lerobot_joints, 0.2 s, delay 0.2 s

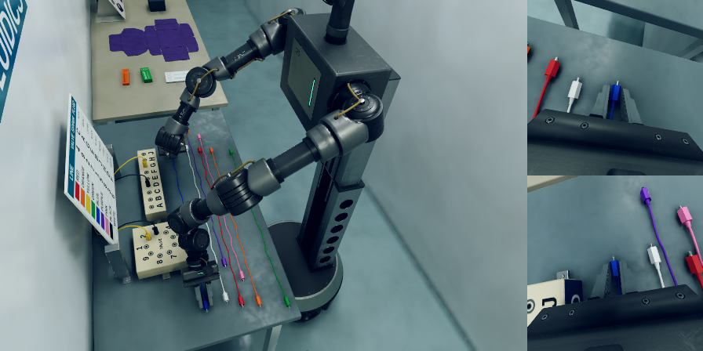R joints 67 -1 -136 42 -75 -9 56, 544 -316 17, 1 -64 -77, -100 -1 0, 17. L joints 69 10 -134 48 -72 -13 54, 537 396 16, -1 64 -76, 100 2 0, 21. Torso joints 921. Base. Camera 596 909 1155, -26 -63 -73, -95 30 8
{"right_j1.pos": 67.4, "right_j2.pos": -0.9, "right_j3.pos": -136.0, "right_j4.pos": 41.7, "right_j5.pos": -75.1, "right_j6.pos": -8.7, "right_j7.pos": 56.4, "right_grip.pos": 15, "left_j1.pos": 68.7, "left_j2.pos": 9.5, "left_j3.pos": -133.8, "left_j4.pos": 48.3, "left_j5.pos": -72.2, "left_j6.pos": -13.3, "left_j7.pos": 54.1, "left_grip.pos": 19, "t1.pos": 920.8, "forward.pos": 0.0, "left.pos": 0.0, "turn_left.pos": 0.0}

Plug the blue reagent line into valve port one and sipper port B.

{"right_j1.pos": 68.4, "right_j2.pos": 0.1, "right_j3.pos": -135.1, "right_j4.pos": 43.9, "right_j5.pos": -75.2, "right_j6.pos": -8.8, "right_j7.pos": 57.0, "right_grip.pos": 0, "left_j1.pos": 69.5, "left_j2.pos": 10.3, "left_j3.pos": -133.2, "left_j4.pos": 49.9, "left_j5.pos": -72.2, "left_j6.pos": -13.2, "left_j7.pos": 54.5, "left_grip.pos": 0, "t1.pos": 921.0, "forward.pos": 0.0, "left.pos": 0.0, "turn_left.pos": 0.0}
